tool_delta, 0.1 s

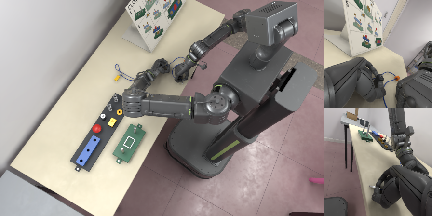R 204 1288 629, 10 94 -32, -95 0 -30, 0, tips 15 31 90, 16 45 91, 6 37 53, -8 35 48, -18 35 43. L 137 1264 705, 89 40 20, 24 -5 -97, 7, tips 15 -24 91, 15 -51 92, 5 -38 52, -9 -36 47, -18 -35 43. Base. Camera 1292, 7 94 35, 100 -8 0

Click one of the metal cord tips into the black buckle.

R499503481495484493500t500504498i500496498m500500500r500500500l500499500 L499500501500500500493t501481490i504518488m500500500r500500500l500500500 B500500500
